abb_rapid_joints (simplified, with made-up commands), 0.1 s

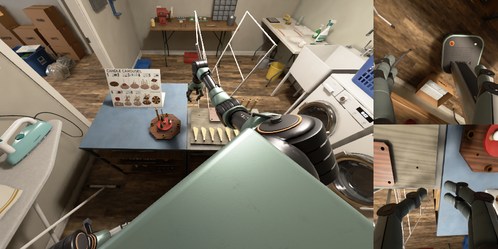R joints 39 29 59 27 -98 -72, 585 -474 990, 6 6 -100, 53 84 8, 28, tips 0 -23 146, 12 22 147, -12 21 147. L joints -36 5 138 2 -102 92, 225 255 924, 0 4 -100, -3 -100 -4, 126, tips 0 75 145, 12 -74 147, -12 -74 147. Torso joints 846. Base. Camera 109 -46 1597, 45 -35 -82, -61 -79 0
T_ROB_R: MoveAbsJ [38.6,29.3,58.5,27.2,-97.9,-72.0], v10, fine, tool0;
T_ROB_R: g_MoveTo 27.8;
T_ROB_R: Set_thumb [0.0,-23.3,145.8];
T_ROB_R: Set_index [11.5,21.6,146.7];
T_ROB_R: Set_middle [-11.5,21.4,147.1];
T_ROB_L: MoveAbsJ [-35.6,5.0,138.3,1.7,-102.4,91.7], v10, fine, tool0;
T_ROB_L: g_MoveTo 126.1;
T_ROB_L: Set_thumb [0.0,75.1,145.4];
T_ROB_L: Set_index [11.5,-74.1,146.5];
T_ROB_L: Set_middle [-11.5,-74.1,146.5];
Set_torso [846.4];
Set_base [0.0,0.0,0.0];

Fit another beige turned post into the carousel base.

T_ROB_R: MoveAbsJ [37.3,32.2,58.5,29.4,-97.4,-71.8], v200, fine, tool0;
T_ROB_R: g_MoveTo 27.7;
T_ROB_R: Set_thumb [0.0,-23.4,145.8];
T_ROB_R: Set_index [11.5,21.7,146.7];
T_ROB_R: Set_middle [-11.5,20.6,147.0];
Set_base [0.1,0.1,0.0];
